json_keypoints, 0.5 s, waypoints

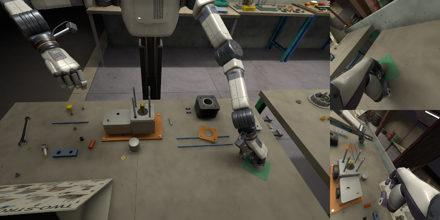R 542 -256 273, 13 12 -98, 70 69 18, 10, tips 18 30 106, 18 65 108, 6 44 74, -10 40 66, -22 39 59. L 720 400 -4, 4 -4 -100, -60 -80 0, 9, tips 17 -29 107, 18 -62 108, 6 -43 74, -10 -40 66, -21 -39 60. Base. Camera 992 -19 626, -69 10 -72, 9 99 5
{"right": {"points": [526.7, -270.1, 390.9, 531.6, -265.9, 270.2, 552.5, -245.4, 275.4], "thumb": [17.6, 29.5, 105.9], "index": [17.7, 64.6, 107.7], "middle": [6.5, 43.9, 73.7], "ring": [-9.8, 40.4, 66.2], "little": [-21.5, 39.4, 59.0]}, "left": {"points": [714.6, 404.7, 115.6, 711.0, 388.9, -4.2, 728.5, 412.0, -4.2], "thumb": [17.1, -28.6, 106.8], "index": [18.2, -62.3, 107.9], "middle": [5.8, -43.1, 74.0], "ring": [-9.5, -39.9, 65.5], "little": [-21.3, -39.0, 59.6]}, "base": [0.0, 0.0, 0.000]}

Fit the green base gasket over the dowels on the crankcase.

{"right": {"points": [527.7, -269.7, 390.6, 532.5, -265.3, 269.9, 553.2, -245.1, 275.0], "thumb": [17.6, 29.9, 106.0], "index": [17.5, 64.2, 107.5], "middle": [6.4, 44.1, 73.6], "little": [-21.6, 39.5, 58.9]}, "left": {"points": [714.4, 404.7, 112.1, 712.9, 392.5, -7.7, 725.0, 408.4, -7.8], "thumb": [18.2, -34.6, 103.7], "index": [19.1, -56.3, 104.9], "middle": [6.1, -43.2, 69.2], "ring": [-9.5, -40.4, 60.7], "little": [-20.3, -40.0, 54.8]}, "base": [0.0, 0.1, 0.000]}
